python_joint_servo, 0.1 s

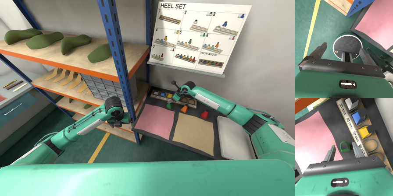R joints 50 44 -64 92 -114 62 -12, 649 -209 95, 26 33 -91, 79 -61 0, 56. L joints 31 33 -50 129 51 -115 69, 398 145 155, 0 0 -100, 0 -100 0, 110. Torso joints 743. Base. Camera 132 -3 730, 65 -1 -76, -2 -100 0
right.servo_j([0.865, 0.760, -1.113, 1.600, -1.983, 1.087, -0.203])
right.gripper.move(0.056)
left.servo_j([0.547, 0.585, -0.875, 2.253, 0.886, -2.012, 1.206])
left.gripper.move(0.110)
torso.move(0.743)
base.move(0.000, 0.000, 0.000)

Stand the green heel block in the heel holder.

right.servo_j([0.863, 0.766, -1.118, 1.601, -1.951, 1.086, -0.280])
right.gripper.move(0.057)
